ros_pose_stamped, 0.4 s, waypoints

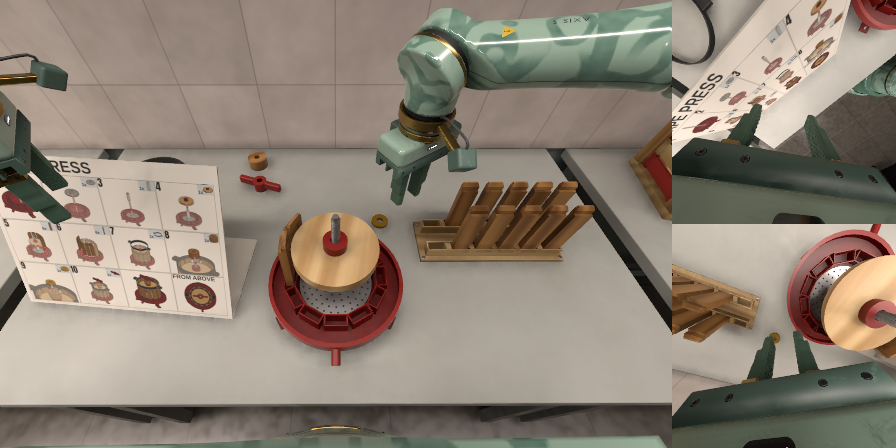R 464 -121 1077, 0 0 -100, -54 84 0, 27. L 403 373 1139, 0 -1 -100, -85 -52 1, 61. Base. Head -1 52. Camera 120 -1 1433, 62 -1 -79, -1 -100 0
right_pose: {position: {x: 0.4644, y: -0.1207, z: 1.0770}, orientation: {x: -0.283, y: 0.959, z: -0.002, w: 0.001}}
right_gripper: {position: 0.0268}
left_pose: {position: {x: 0.4031, y: 0.3733, z: 1.1385}, orientation: {x: 0.872, y: -0.489, z: 0.002, w: 0.005}}
left_gripper: {position: 0.0606}
base: {forward: 0.0000, left: 0.0000, turn_left: 0.000}
head: {pan: -0.014, tilt: 0.906}

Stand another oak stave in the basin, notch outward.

right_pose: {position: {x: 0.4829, y: -0.2310, z: 1.0670}, orientation: {x: -0.579, y: 0.815, z: -0.002, w: 0.001}}
left_pose: {position: {x: 0.4038, y: 0.3737, z: 1.1386}, orientation: {x: 0.872, y: -0.489, z: 0.001, w: 0.004}}
base: {forward: 0.0000, left: -0.0001, turn_left: 0.000}
